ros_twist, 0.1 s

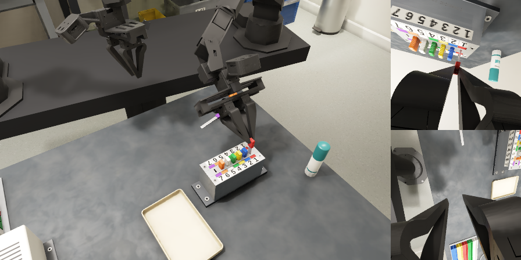R 357 -64 171, 26 7 -96, 90 33 27, 24. L 571 110 109, 83 12 -55, -16 99 -2, 6. Camera 878 -126 534, -63 25 -74, 37 93 -1

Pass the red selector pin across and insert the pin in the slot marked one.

right_twist: {linear: {x: 0.000, y: 0.000, z: 0.000}, angular: {x: 0.00, y: 0.00, z: 0.00}}
right_gripper: {position: 0.024}
left_twist: {linear: {x: 0.001, y: 0.000, z: -0.057}, angular: {x: 0.00, y: 0.03, z: 0.01}}
left_gripper: {position: 0.000}
